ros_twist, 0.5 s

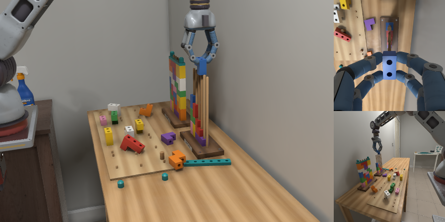R 896 -165 1140, 0 -2 -100, 100 1 0, 18, tips 18 -16 146, 18 18 146, -18 17 147, -18 -17 146. Camera 498 -1220 1386, 24 91 -35, 96 -27 -4

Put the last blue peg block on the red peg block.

twist: {linear: {x: 0.002, y: -0.001, z: -0.084}, angular: {x: 0.00, y: 0.00, z: 0.00}}
gripper: {position: 0.003}
thumb: {thumb_x: 0.000, thumb_y: 0.000, thumb_z: 0.000}
index: {index_x: 0.000, index_y: 0.000, index_z: 0.000}
middle: {middle_x: 0.000, middle_y: 0.000, middle_z: 0.000}
ring: {ring_x: 0.000, ring_y: 0.000, ring_z: 0.000}
